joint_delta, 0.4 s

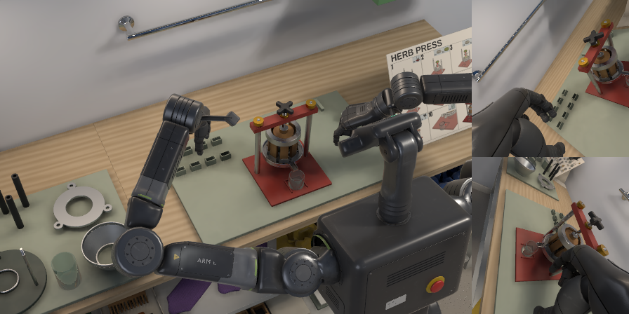R joints 136 61 -110 131 101 -51 12, 391 -134 165, 5 0 -100, 54 84 2, 39, tips 15 10 124, 15 83 126, 6 44 74, -10 40 66, -21 39 59. L joints 138 66 -96 108 105 -77 15, 459 262 283, 0 0 -100, -87 50 0, 40, tips 15 -19 124, 24 -74 125, 6 -75 125, -10 -40 66, -22 -39 59. Torso joints 189. Base. Camera -571 635 1434, 61 -28 -74, -42 -91 -1

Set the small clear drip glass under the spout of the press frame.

R509520508485538464488501t500500500m500500500r500500500l500500500 L500500500500500499500500t501499500i500500500m500499500r500500500l500500500 B500500500
